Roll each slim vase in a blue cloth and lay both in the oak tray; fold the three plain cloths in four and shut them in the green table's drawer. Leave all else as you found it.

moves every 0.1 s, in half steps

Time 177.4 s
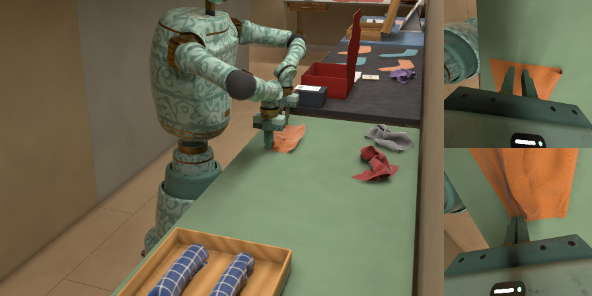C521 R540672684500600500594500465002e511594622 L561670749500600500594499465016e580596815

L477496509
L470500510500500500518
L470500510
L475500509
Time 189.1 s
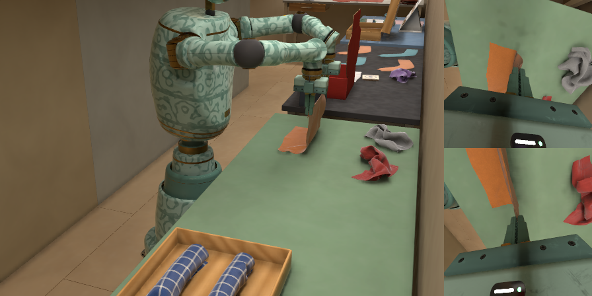C521 R574634671500600501594501465002e517571626 L600635736499600500594501465002e582575806

R528538486 L531538489
R530540487 L533538490
R531538486 L531538491
R527536487 L528536491
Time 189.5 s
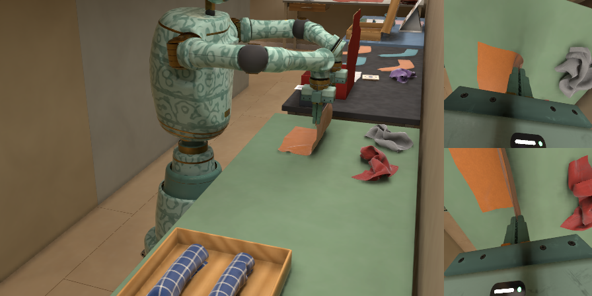C521 R581642669500600501594501465002e520576629 L606643734499600500594501465002e583580801

R524532487 L525532491
R518528490 L521526493
R514522491 L516522496
R508512494
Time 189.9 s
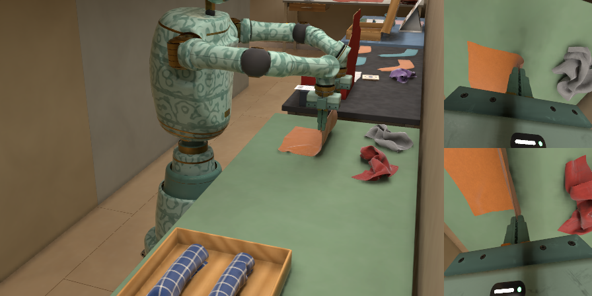C521 R585647667500600501594501465002e522579631 L610648732500600500594500465002e583584798

R503506497497500500500 L503506500
hold
L499502501500500500500
hold
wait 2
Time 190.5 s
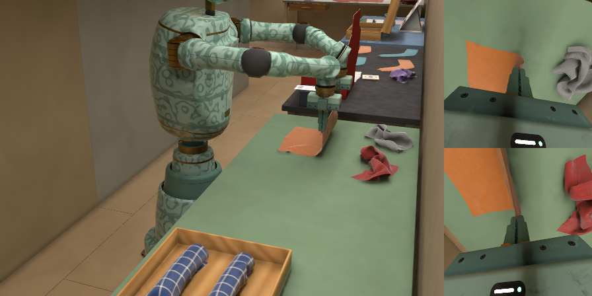C521 R585647667500600500594500465002e523579632 L611648732500600500594500465002e583584798

hold
R493510501 L496510504
R486520503 L489520506
R480528506 L484530507
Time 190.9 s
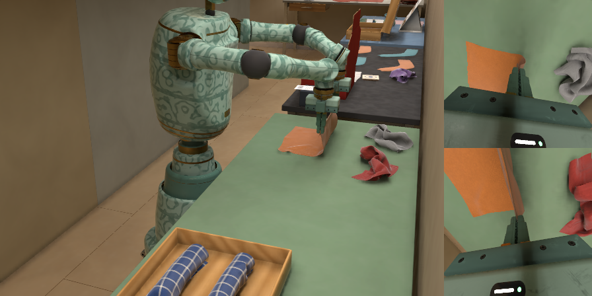C521 R583650668500600500594500465002e522580631 L609651733500600500594500465002e583585798

R479530507 L483532509
R479532507 L480532509
R477532509 L479532510
R476530507 L479530510
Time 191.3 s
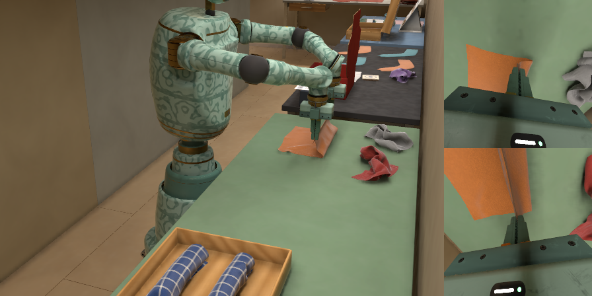C521 R579657669500600500594500465002e521584630 L605658734500600500594500465002e583589800

R475528509 L479528510
R475524509 L477526509
R475524509 L476524510
R473522510 L477522511
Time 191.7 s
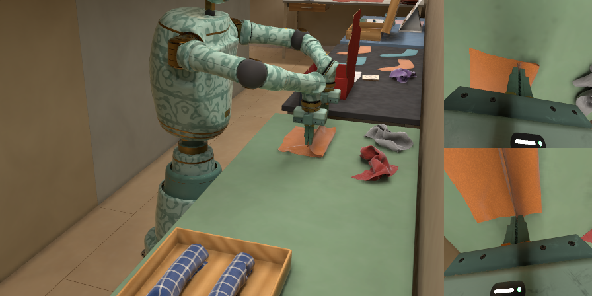C521 R574662671500600500594500465002e519587628 L600663736500600500594500465002e582592803

R473520510 L476520510
R473520510 L477518509
R473518510 L479518510
R475516509 L477516511
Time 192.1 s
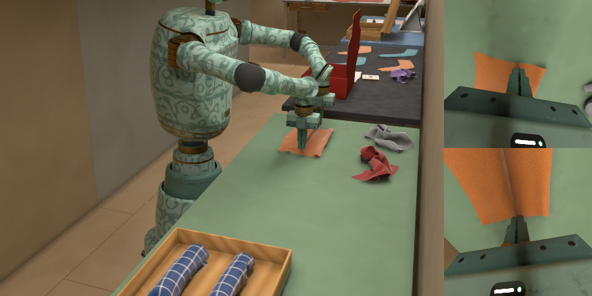C521 R568667673500600500594500465002e518590627 L596667738500600500594500465002e582594805

R476514507 L476514510
R476512507500500500500 L479512507
R476510507 L480510509500500500500
R477508509 L482508510
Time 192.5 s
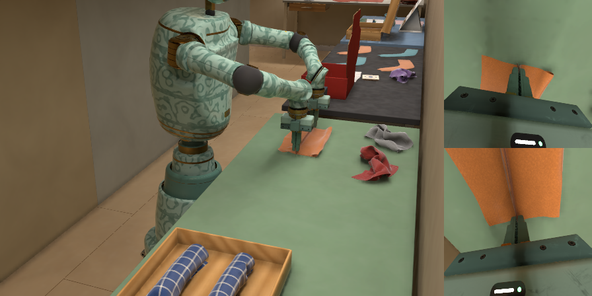C521 R564669675500600500594500465002e516591626 L591670739500600500594500465002e581596807

R479506507 L483506509
R483504506 L486504506
R487504504 L487504504
R492502503
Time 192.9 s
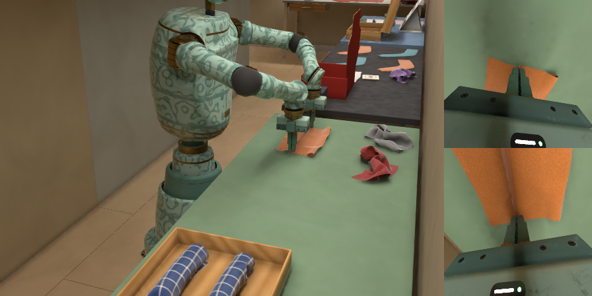C521 R561670676500600500594500465002e515592625 L588671740500600500594500465002e581596809

hold
hold
hold
R497492500 L499492501
R493488501500498500500 L494486503
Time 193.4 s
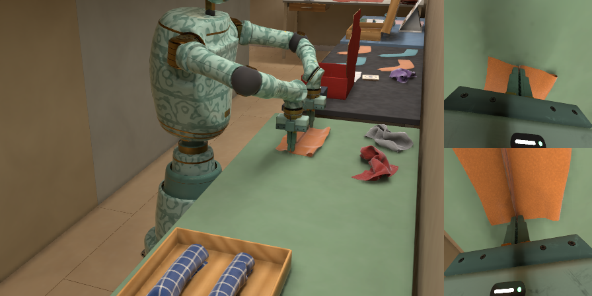C521 R560669676500600500594500465002e515592625 L588670740500600500594500465002e581596809

R492486503 L493486504
R492488503500500500500 L492490503
R490494504 L493494501
R487498504 L492498503
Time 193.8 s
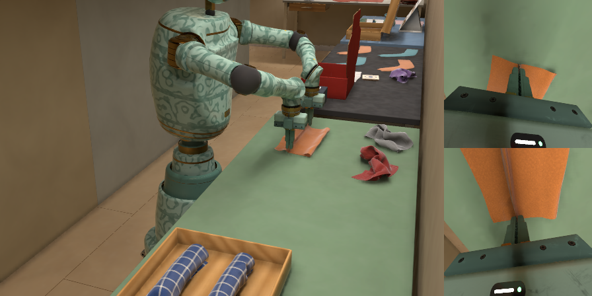C521 R558668677500600500594500465002e514591624 L587669741500600500594500465002e581595809

R487500504 L492500503
R490500504 L493500504
R492502503
R496504501 L497502500
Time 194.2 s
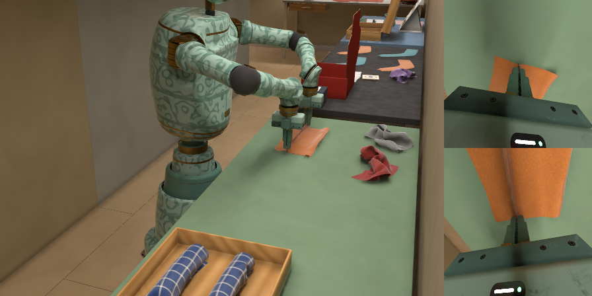C521 R556668678500600500594500465002e514591624 L586669741500600500594500465002e581595810

R500504500 L499506499
R501506499 L501508499
R501508499 L503508500
R501508499 L503508500
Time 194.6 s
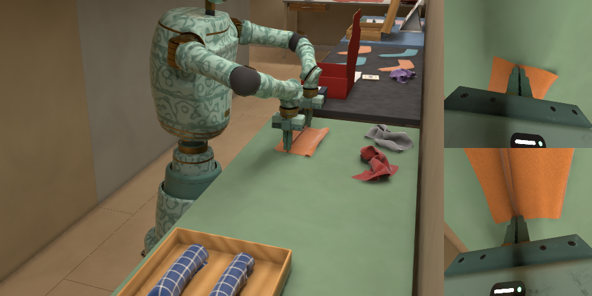C521 R557670678500600500594500465002e514592624 L586670741500600500594500465002e581596810

R503508500 L501510499
R503508500 L500512500
R500506500
hold
R500502500
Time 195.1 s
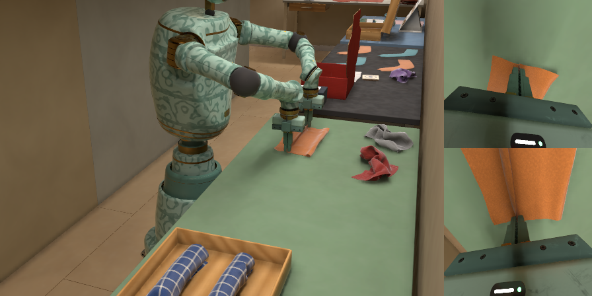C521 R557671678500600500594500465002e514593624 L586670740500600500594500465002e581596809

hold
R500502500500500500505 L500512503500500500510
R497504500 L499512504500500500505
R494504503 L497506503
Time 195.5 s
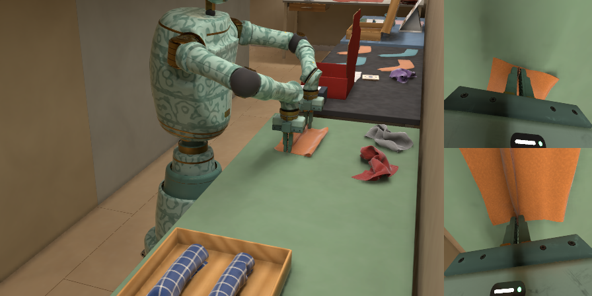C521 R557671678500600500594500465005e514593624 L586672741500600500594500465005e581597810

R494502503 L494502503
R496504501 L496504501
L499504501
hold
hold
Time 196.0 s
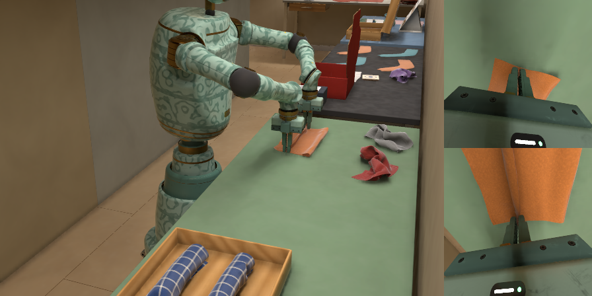C521 R556672678501600500594499465005e514593624 L586672741500600500594500465005e580597810

R496502501500500500506 L496502501501500501507
R492502503500500500512 L492502503501500501513
R492502503 L489500503
R492502503500500500506 L490498504500500500506
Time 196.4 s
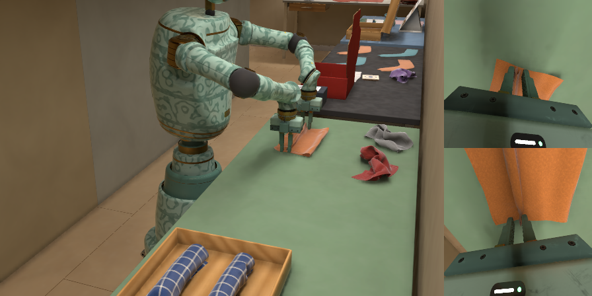C521 R556672678501600500594499465017e514593624 L585673741500600500594500465018e580597810

R492502503 L493500504
R492502503500500503505 L493500501500500500506
R492502503 L493500501
R493502504500500500506 L492500503500500500507
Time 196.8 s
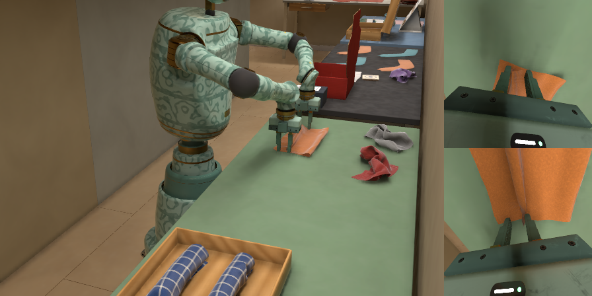C521 R554672679500600500594500465028e513593623 L583673742500600500594500465030e580597811

R492502503 L492500503
R492502503500500500506 L492500503500500500506
R492502503 L492500503
R493502501500500500505 L494500503500500500506
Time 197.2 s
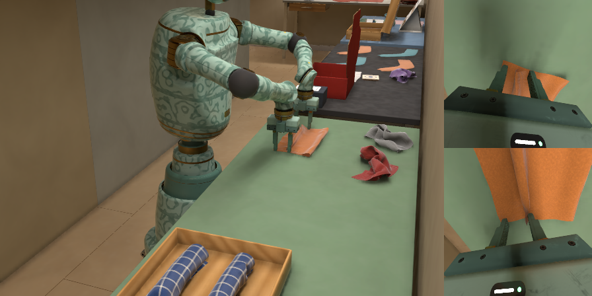C521 R553672679501600500594499465041e513594623 L581673743500600500594500465043e580597811

R493500501 L494500503
R494502503
L496500501
hold
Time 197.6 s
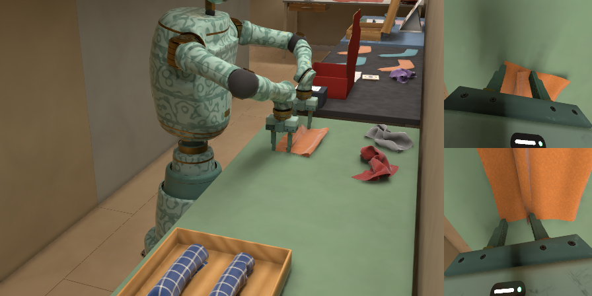C521 R552672680501600500594499465046e513594623 L580673743500600500594500465049e580597812

hold
hold
R499498499500500503497 L503492497500500503500
R500494497500500503494 L506486494501500504500
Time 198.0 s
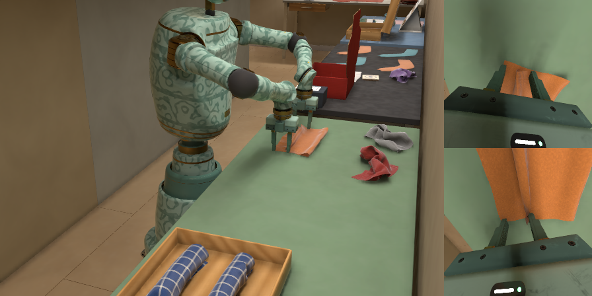C521 R552672679500600500594500465040e513593623 L581672743499600500594501465049e580597812

R503496497 L508490491501500504500
R506498497500500500496 L511496489
R507498499 L510500490
R506498500500500500496 L507504496
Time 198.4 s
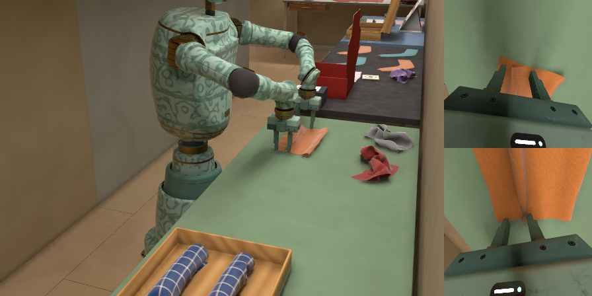C521 R553671679500600500594500465032e513593623 L583671741497600501594503465049e581597809

R504498499 L504508499
L500510500
R501500499
R500500500
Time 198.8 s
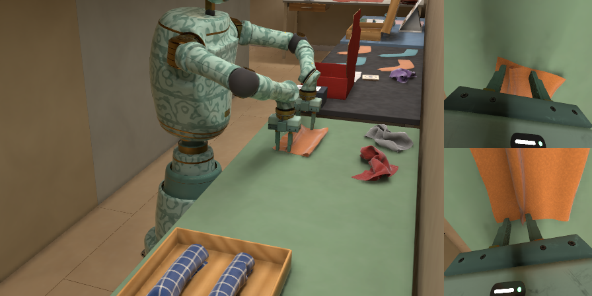C521 R554671679500600500594500465032e513593623 L583673741498600501594502465049e581597809

hold
hold
R503498500500500500496 L504502499500500500493
R504498499500500500491 L510502496501500501486
R506500497 L510502496
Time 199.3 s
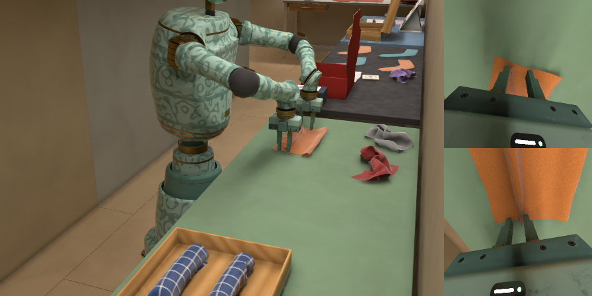C521 R554671678500600500594500465023e513593623 L585673740497600501594503465035e581598808

R504500499500500500495 L508502497500502500492
R503500500 L506502497
R503498500500500500495 L506502497500500500494
R503500497 L507502499
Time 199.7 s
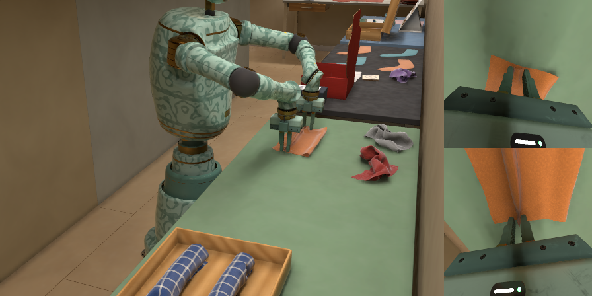C521 R555671678500600500594500465013e514593624 L586673739498600501594502465020e581598807

R503500497499500499497 L507502499500500500493
L507502499
R503498500500498500497 L507502499500500500494
R504498499 L508502497
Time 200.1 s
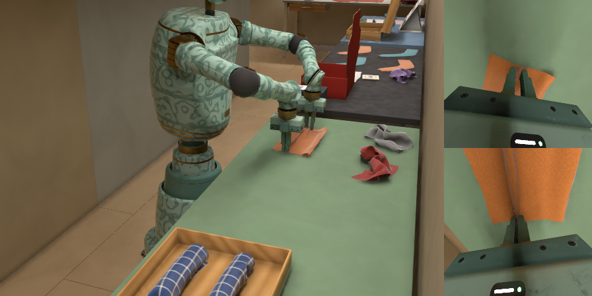C521 R556671678500600500594500466003e514593624 L588673739498600501594502465011e581598807

R504500499 L508502497
hold
hold
R500498500500502500495 L500502500500500500490
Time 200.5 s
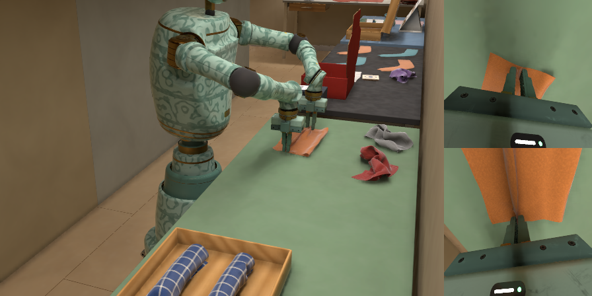C521 R556671678500600500594500466002e514593624 L588672739498600501594502465010e581598806

hold
R500500500 L500504500
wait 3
R506492497 L506496500
R513484496 L513486499500500497500
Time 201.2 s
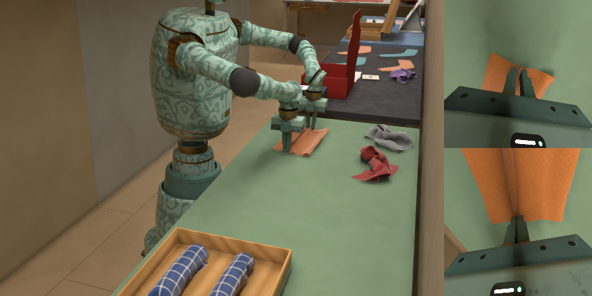C521 R556671678500600500594500465002e514592624 L589672739497600501594503465010e581597806

R518478493 L518478499499500496500
R523476491 L520478497499500496500
R524472490 L523474494
R525472489 L521472493
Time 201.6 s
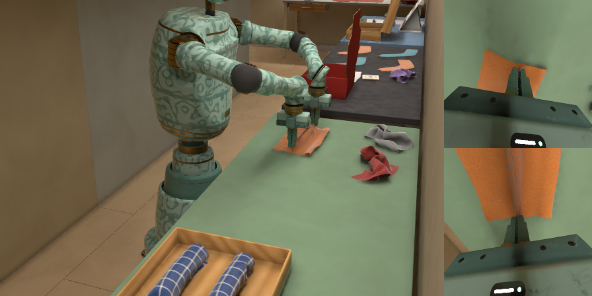C521 R561666676500600500594500465002e515589624 L593667738500600500594500465003e582595806

R530470487 L525472491
R532470487 L528474489
R537472486 L531476489
R538476484 L531478489
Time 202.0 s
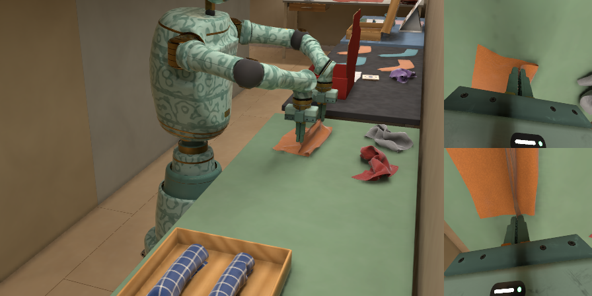C521 R568659673500600500594500465002e517586626 L599662735500600500594500465003e582592804

R541480484 L534482489
R544482482499500499500 L535484487
R544486482 L537488486
R544492482 L535494484
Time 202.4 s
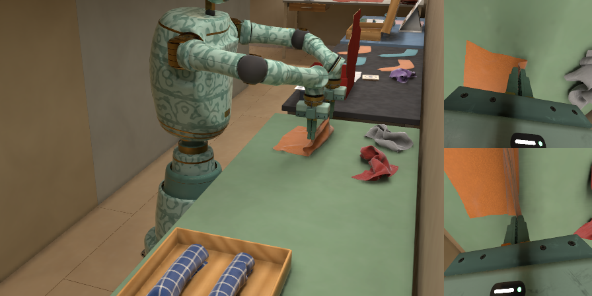C521 R578656670500600500594500465002e520584629 L607659733499600499594500465003e583591799

R541502484 L535502487
R541512484 L535510487
R538520484 L532516487
R537522486 L530520487
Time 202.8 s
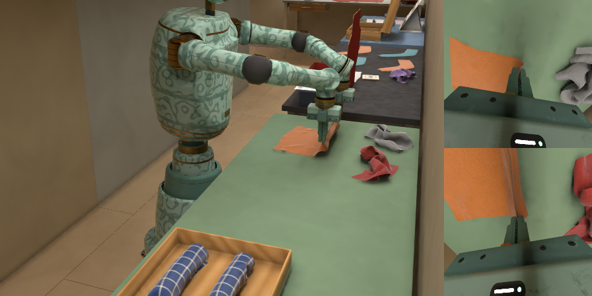C521 R587658666500600500594500465002e524586634 L614661730499600500594501465003e583593793

R534524486 L528520489
R531522489 L525518491
R528520489 L524518490
R527520490 L521516490
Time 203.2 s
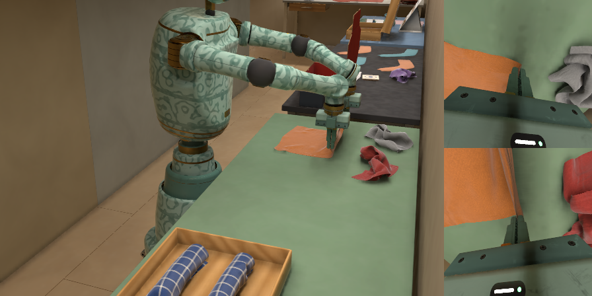C521 R593662664500600500594500465002e528589639 L620664728499600500594501465003e581596786

R524520490499500499500 L520516491
R523518491 L518516493
R518516493 L517512494
R514510494 L511508497
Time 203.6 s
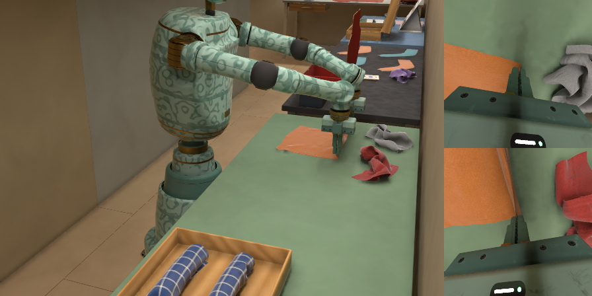C521 R599667662500600500594500465002e531593645 L624668726499600500594500465003e580598781

R507504496 L504506499
L500502500
hold
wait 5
L499498501
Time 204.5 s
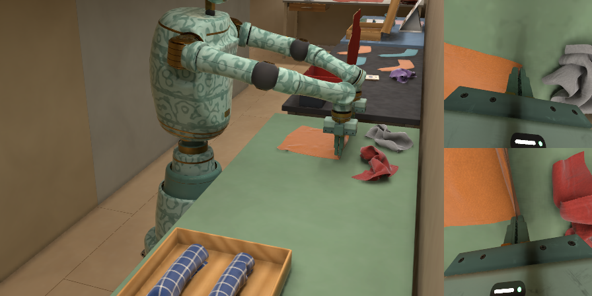C521 R600668661500600500594500465002e531593646 L625669726500600500594500465003e580599780

hold
hold
R506498500500500500510 L506496500501498499510
R510496499500500500514 L510494499501498499512
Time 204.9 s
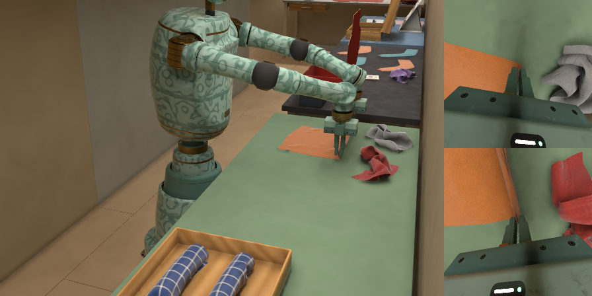C521 R601668661500600500594500465016e532593646 L626669726500600500594500466015e580599779

R507490499 L508488497500500500500
R503482500500500500503 L501482499500500500504
R500472500 L499470501
R499464501500500500505 L499462501500500500504
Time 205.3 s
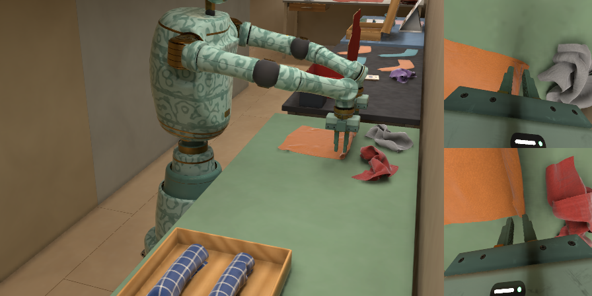C521 R601663661500600500594500465024e532592647 L627664726500600500594500466024e580597779

R496466501 L497464503
R492472503500500500509 L493474504500500500510
R480480509 L483480509
R465486516500500500510 L469486514500500500510
